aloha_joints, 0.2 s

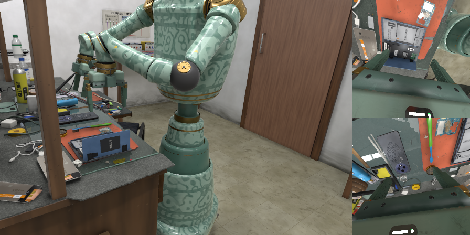R joints 51 40 -65 111 80 -108 95, 455 -177 148, 25 1 -97, -1 100 1, 110. L joints 50 19 -58 99 101 -137 -156, 429 82 157, -1 1 -100, -100 0 1, 110. Torso joints 383. Base. Camera 737 920 450, -55 -76 -35, -82 57 6
[0.872, 0.325, -1.007, 1.731, 1.757, -2.393, -2.729, 1.00, 0.894, 0.694, -1.127, 1.936, 1.393, -1.879, 1.665, 1.00, 0.383, 0.000, 0.000, 0.000]

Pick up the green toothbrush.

[0.935, 0.357, -1.082, 1.737, 1.765, -2.307, -2.741, 1.00, 0.907, 0.699, -1.137, 1.942, 1.397, -1.877, 1.672, 1.00, 0.376, 0.000, 0.000, 0.000]
